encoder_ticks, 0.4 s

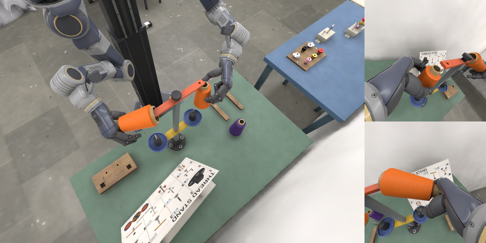R joints 106 -10 -64 136 35 -96 17, 390 -238 349, 35 61 -71, 86 -52 -2, 32, tips 15 23 124, 24 70 126, 6 70 125, -10 40 66, -21 39 60. L joints 78 35 -92 113 77 -51 31, 419 35 347, -16 -87 -47, -98 18 0, 47, tips 15 -16 124, 24 -77 126, 7 -78 125, -10 -43 56, -22 -42 51. Torso joints 690. Base. Camera 657 -239 900, -33 23 -92, 61 79 -1
3255,1930,1322,3598,2445,959,2243,32,15,23,124,24,70,126,6,70,125,-10,40,66,-21,39,60,2934,2446,1001,3338,2920,1469,2404,47,15,-16,124,24,-77,126,7,-78,125,-10,-43,56,-22,-42,51,690,0,0,2048

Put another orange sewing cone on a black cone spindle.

3249,1926,1321,3601,2436,959,2237,32,15,23,124,24,70,126,6,71,125,-10,40,66,-21,39,60,2928,2441,996,3343,2903,1474,2417,32,18,-55,111,22,-58,122,6,-56,118,-10,-43,56,-22,-42,51,690,0,0,2048
